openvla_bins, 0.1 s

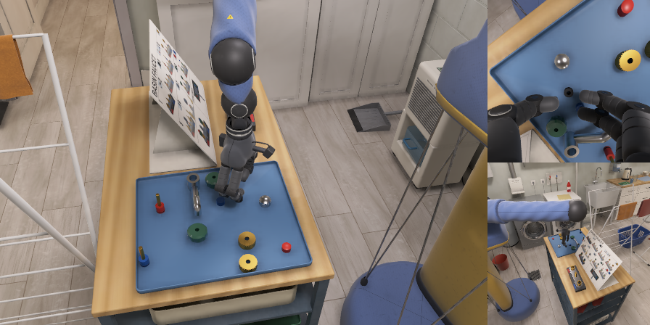R -11 59 1070, 0 72 69, -42 62 -66, 30, tips 0 -27 159, 15 26 160, -15 26 160. Camera 837, 0 -73 -69

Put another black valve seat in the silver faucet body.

130 133 133 128 128 128 51 128 128 128 128 128 128 128 128 128
